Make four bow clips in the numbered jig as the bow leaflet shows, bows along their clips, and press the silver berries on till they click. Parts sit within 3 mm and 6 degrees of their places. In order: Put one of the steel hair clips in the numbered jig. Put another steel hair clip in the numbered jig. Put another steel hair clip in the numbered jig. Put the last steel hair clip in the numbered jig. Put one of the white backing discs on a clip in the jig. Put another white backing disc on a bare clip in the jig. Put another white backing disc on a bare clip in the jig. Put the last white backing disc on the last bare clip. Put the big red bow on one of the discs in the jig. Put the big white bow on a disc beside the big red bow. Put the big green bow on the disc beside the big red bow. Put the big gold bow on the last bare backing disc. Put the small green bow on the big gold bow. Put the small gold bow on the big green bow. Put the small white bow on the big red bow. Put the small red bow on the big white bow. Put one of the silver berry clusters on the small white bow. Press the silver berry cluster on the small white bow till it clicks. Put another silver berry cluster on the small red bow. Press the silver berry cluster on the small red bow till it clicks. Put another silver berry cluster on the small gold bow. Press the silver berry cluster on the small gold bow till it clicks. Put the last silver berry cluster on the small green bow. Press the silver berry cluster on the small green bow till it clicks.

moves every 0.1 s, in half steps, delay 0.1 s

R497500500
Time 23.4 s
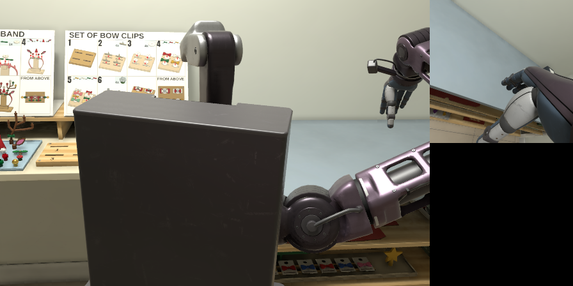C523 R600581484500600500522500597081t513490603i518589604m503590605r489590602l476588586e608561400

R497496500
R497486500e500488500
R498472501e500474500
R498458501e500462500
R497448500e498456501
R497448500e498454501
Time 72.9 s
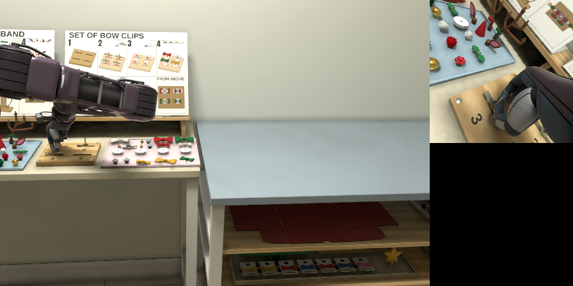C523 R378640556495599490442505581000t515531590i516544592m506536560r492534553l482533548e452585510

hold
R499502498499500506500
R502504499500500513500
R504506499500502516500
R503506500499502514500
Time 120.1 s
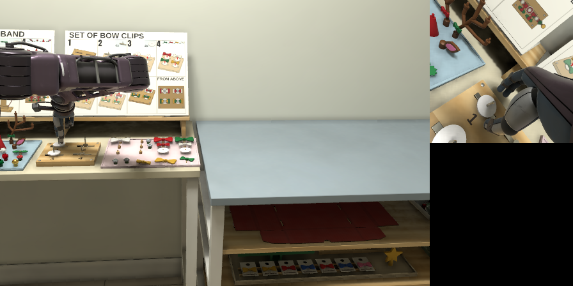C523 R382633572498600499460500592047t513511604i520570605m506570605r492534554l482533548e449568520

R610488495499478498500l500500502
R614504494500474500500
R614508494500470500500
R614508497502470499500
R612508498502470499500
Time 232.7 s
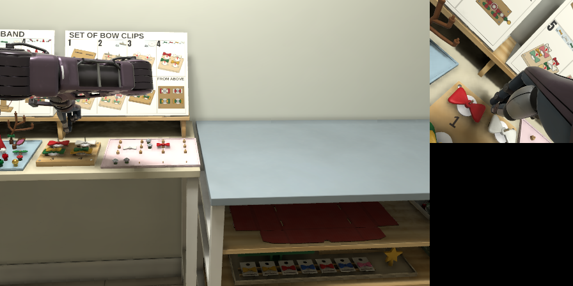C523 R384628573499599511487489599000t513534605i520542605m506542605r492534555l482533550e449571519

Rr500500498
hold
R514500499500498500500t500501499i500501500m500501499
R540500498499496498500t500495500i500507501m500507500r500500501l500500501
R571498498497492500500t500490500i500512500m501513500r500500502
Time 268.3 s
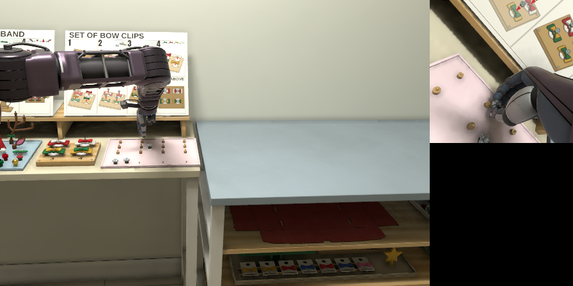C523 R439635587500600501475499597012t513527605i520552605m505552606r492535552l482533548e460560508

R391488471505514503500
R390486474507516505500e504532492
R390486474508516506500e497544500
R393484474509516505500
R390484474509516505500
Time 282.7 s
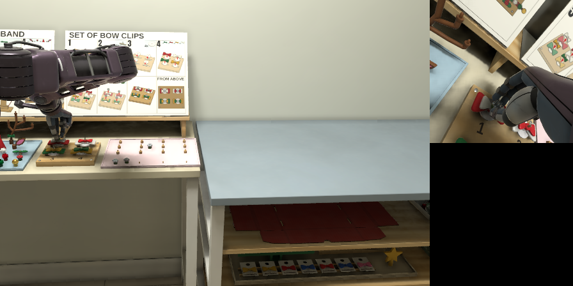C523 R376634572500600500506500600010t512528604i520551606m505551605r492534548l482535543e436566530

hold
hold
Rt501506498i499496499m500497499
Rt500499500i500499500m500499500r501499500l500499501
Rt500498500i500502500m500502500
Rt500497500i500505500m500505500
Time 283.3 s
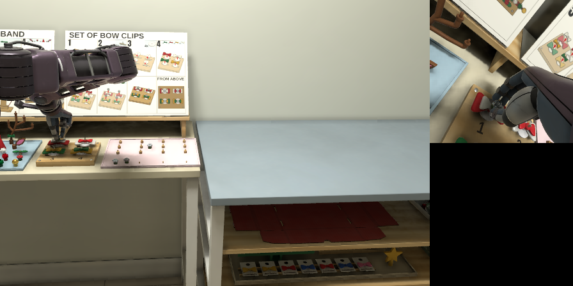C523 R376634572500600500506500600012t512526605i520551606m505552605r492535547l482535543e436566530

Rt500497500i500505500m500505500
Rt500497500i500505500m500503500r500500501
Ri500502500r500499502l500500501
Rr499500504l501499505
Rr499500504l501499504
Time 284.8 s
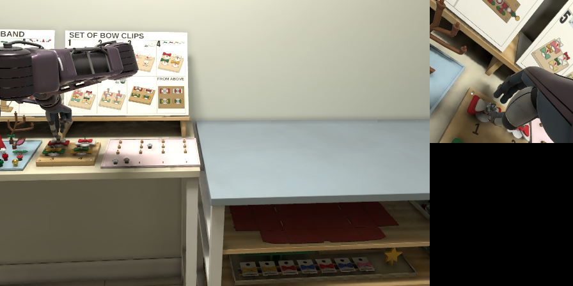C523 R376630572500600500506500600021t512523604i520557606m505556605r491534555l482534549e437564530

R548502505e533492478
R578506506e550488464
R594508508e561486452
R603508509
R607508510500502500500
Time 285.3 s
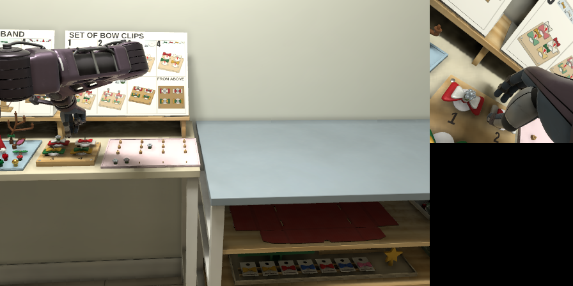C523 R392632573500600500506500600026t513520604i520559606m505558605r491534555l482534549e449562520

R609508509
R609508509e543488449
R606508509
R606508509
R607508508499502498500
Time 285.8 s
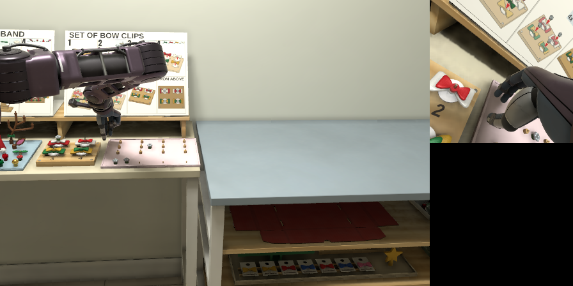C523 R419634576499600500506500600026t513520604i520559606m505558605r491534555l482534549e460560507

R606508509
R597506511e515488474
R584506508e510496481
R568504507e509504485
R549504503
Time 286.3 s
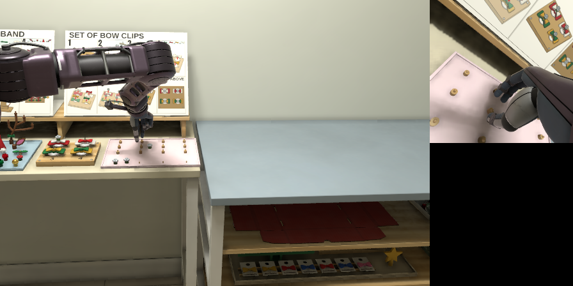C523 R444636579500600499507501600026t513520604i520559606m505558605r491534555l482534549e464559501

R525500502
hold
R499498498
hold
hold
hold
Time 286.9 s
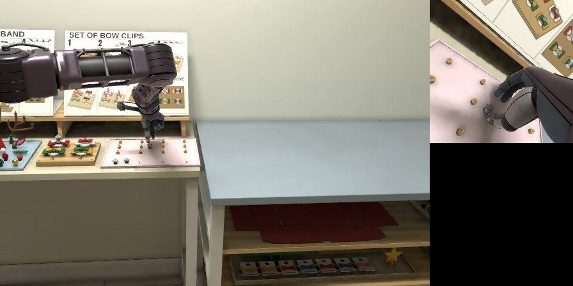C523 R449636579500600500507500600026t513520604i520559606m505558605r491534555l482534549e464559501

hold
R496500498
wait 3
R497510500
R497520500
R497524500
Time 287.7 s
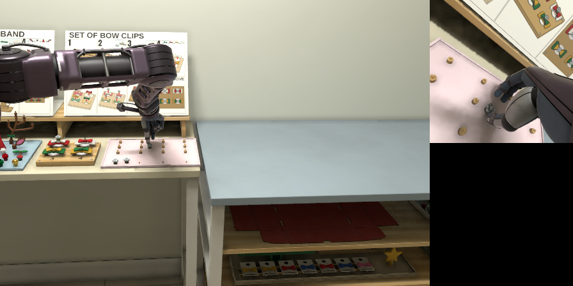C523 R449638579500600499507501600026t513520604i520559606m505558605r491534555l482534549e464560501

R499520498503500500500
R499514498
R499510498
R497506500
hold
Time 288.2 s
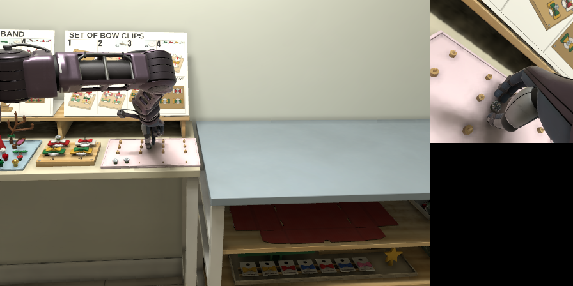C523 R449642579500600500507500600026t513520604i520559606m505558605r491534555l482534549e464563501

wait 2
Rt500506500i500493500m500495500l501499501
hold
Ri500493499m500495500
Rt500504500i499493499m500495500
Rt500504500i500494500m500495500
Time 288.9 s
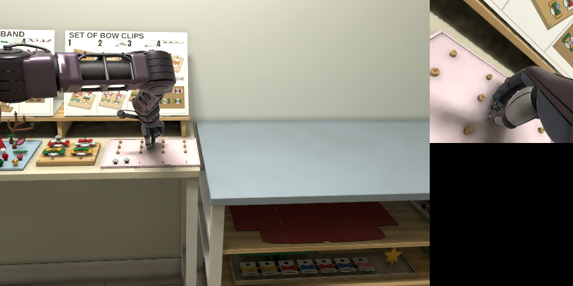C523 R449642579500600501507499600015t513525604i520551605m505553605r492534556l482533550e464563501

Rt500499500i500497500m500495500
Rt500504499i499499499m500499499r500500499
Rt500505498i499500499r500500498l500500499
R499492498t500508498i499498499m500498499r500500497l500500498
R499480498
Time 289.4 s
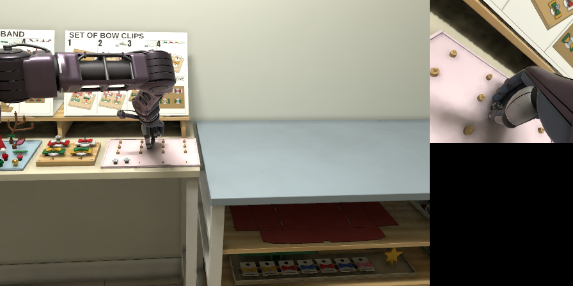C523 R449642579500600501507500600012t513526604i520550605m505552605r492534554l482533549e464563501

R499472498t500505499l500501498
R499470498
R499476498
R497486500
hold
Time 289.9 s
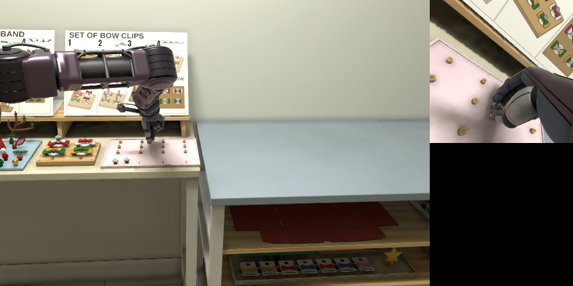C523 R449637579500600501507499600012t513526604i520549605m505551606r492534553l482534547e465560500

R497498500
hold
R494498499
R475494498499498498500
R447490495497496497500
R417486493495492497500e488492523
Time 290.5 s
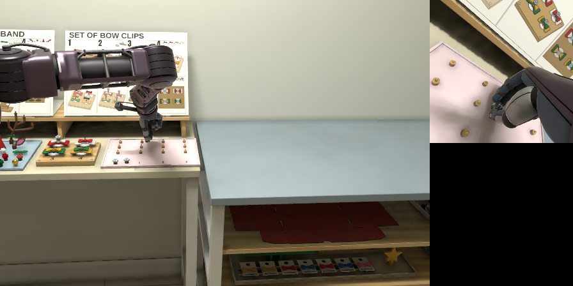C523 R444636579501600500506500600012t513526604i520549605m505551606r492534553l482534547e464560501

R397484491495490497500e484488528
R386480490495488497500e478488539
R385482489493486495500e470490545
R383480490493486495500
R386482490493486495500
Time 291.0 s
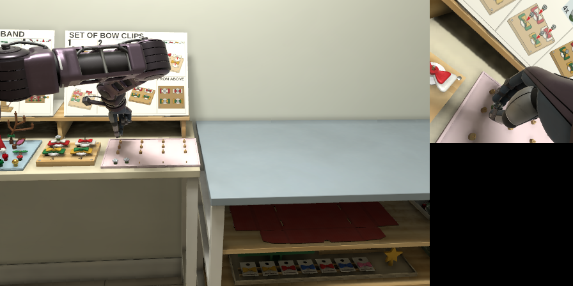C523 R418631576505600495496505600011t513526604i520549605m505551606r492534553l482534547e458557510

R396484490493488495500
R409486490495490497500
R430492493496492498500e464494538
R452498495e475498526
R475502498e485498513
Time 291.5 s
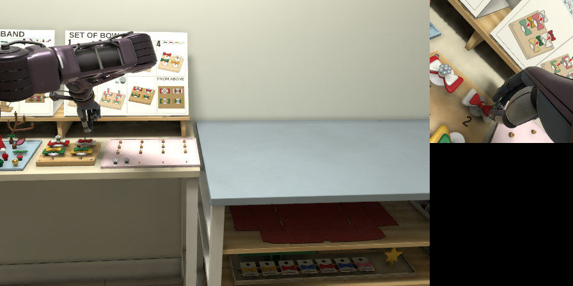C523 R398629574508599492488509599011t513526604i520549605m505551606r492534553l482534547e449556520

hold
hold
hold
hold
hold
hold
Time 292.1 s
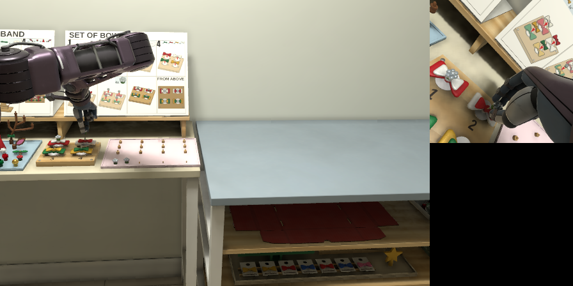C523 R397629574507599492488509599011t513526604i520549605m505551606r492534553l482534547e448556521

hold
R497508497510500502500
R496518495518502506500
R499518496515502506500
R500512500
R500508503
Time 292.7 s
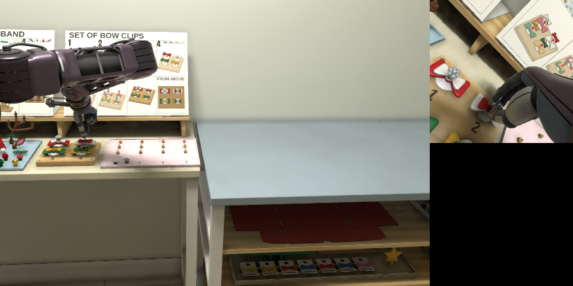C523 R397632574504600500489501599011t513526604i520549605m505551606r492534553l482534547e451561519

R500506503
R500506500
R499504498
hold
hold
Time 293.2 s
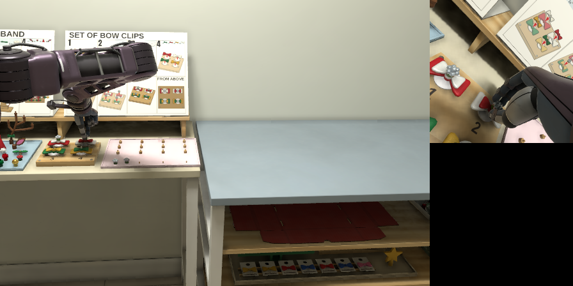C523 R397634574504600500489501599011t513526604i520549605m505551606r492534553l482534547e451562519

hold
R496500498t501503500i500499500m500498499
R496502498503500500500t501500500i500499500m500499500
Rt500498500i500502500m500502500
R499498498t499496500i500504500m500505500
R499492498498500501500t500496500i500505500m500505500
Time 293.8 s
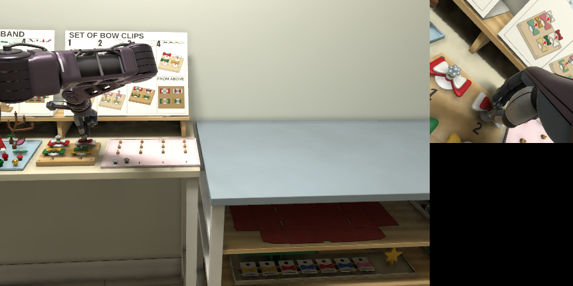C523 R397634574504600501489499599014t513524605i520550605m505552606r492534553l482534547e451562519

R499484498500500503500t500498500i500505500m500504500r500500501l500500501
R502480499499500506500i500504500r500500502
R503480497499500506500l500499502
R502488499499500506500r500500502
R499494498l501499502
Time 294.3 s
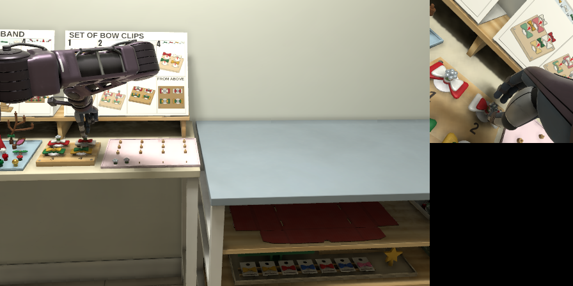C523 R397630574501600500489500599023t513521605i520556605m505557606r492534554l482533549e453560517

R497498500500500500500
Rt500501500
hold
R499500498t500506500i500495500m500494500
hold
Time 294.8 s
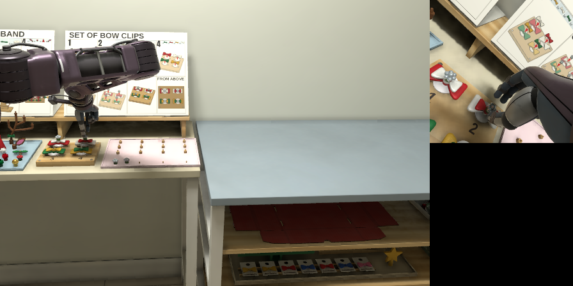C523 R397630574500600500489500599022t513522605i520556605m505557606r492534556l482533550e453560517

Rt500506500i500494500m500494500
Rt500506500i500494500m500494500
Rt500504499i500498499m500497499
Rt501515494i499492497m500492496r500500498l500501499
Rt500507498i499496499m500496498r500500499
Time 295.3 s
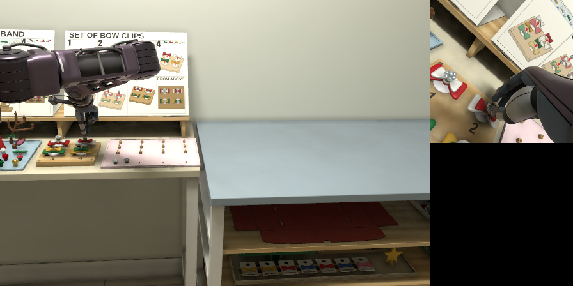C523 R397630574500600500489500599004t513531604i520548605m505548605r492534555l482533550e453560517

Rt501512495i499493498m500494497r500500498l500500498
Rt501511496i499494498m500495498r500500497l500500498
Rt500502499i500499499m500499500l501500498
R497502500t500495502i500502501m500503502r500500502l500500502
R497506500t499493503l500499502
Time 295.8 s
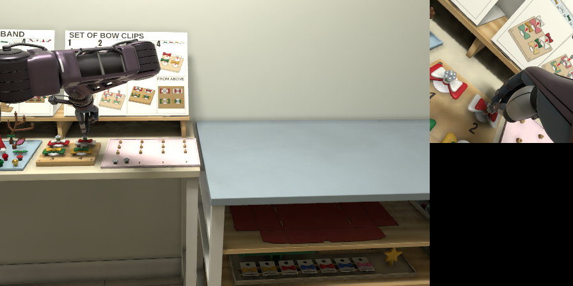C523 R397630574500600500489500599000t513538602i520545604m505544604r492534552l482533547e453560517

R496510498l500500501
R496510498l500500501
R499512498
R499516498
R499520498
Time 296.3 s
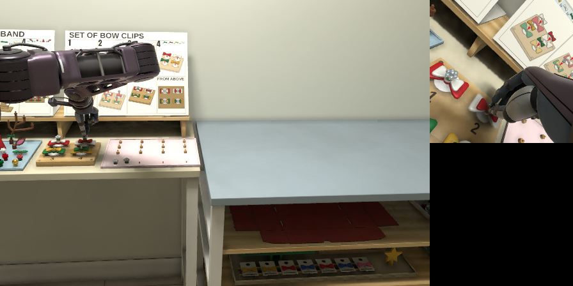C523 R397632574500600501489499599002t512531605i520547605m505545604r492534555l482533550e453562517

R499524498497500500500t501501499m500503502
R497524497m500503503
Rt501502499m501504504
Rm501505503
Rt501508498i500497499m500502502r500500499l500500499
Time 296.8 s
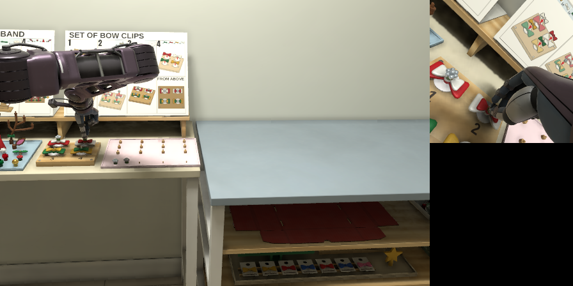C523 R397632574500600501489499599003t512530604i520547605m505544603r492534555l482533550e452562517

Rt501509498r500500498l500500498
Rm500501502
Rr500500498l501501498
Rm500500501r500501498
hold
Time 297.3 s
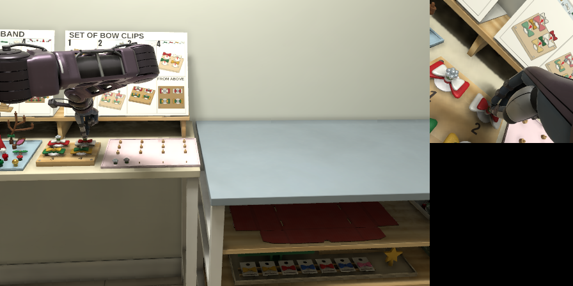C523 R397632574500600501489499599000t512532604i520544604m505546603r492534553l482533548e452562517

R499516498l500500499e497502503
R499508498496500501500e497494503
R499502498
R499498498
R499492498m500497500r500500499
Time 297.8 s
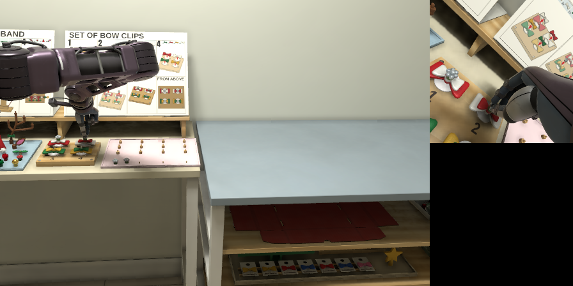C523 R397632574500600500489500599000t512534604i520545605m505547604r492535552l482534546e452561517

R499488498i499498499
R499482498t501504499m500498500
R497482497t500495501i500502501m500501501r500500502l500500501
R497486500
R497494500
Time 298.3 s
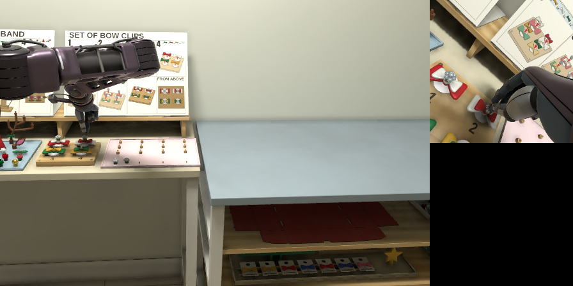C523 R397629574500600499489501599000t513535604i520545605m505546604r492534552l482534547e453558517

Rr500500502l500500501
Rl500500501
Rr500500502l500500501
R509502492499496498500t500488501i500512500m500513501l500500501
R528506480500490500500l500500501
R549510465500482500500t500490500
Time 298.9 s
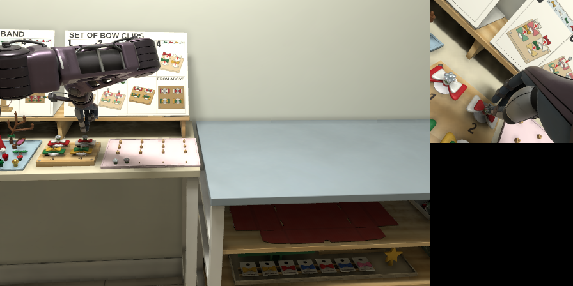C523 R398629573500600499487501599013t512526605i520552605m505553605r492534555l482534549e455558515

R566514454500472500500
R573514450500464500500r500499500l501499501
R572514449500462500500
R570514450500462500500
R570516450499460498500e524476444
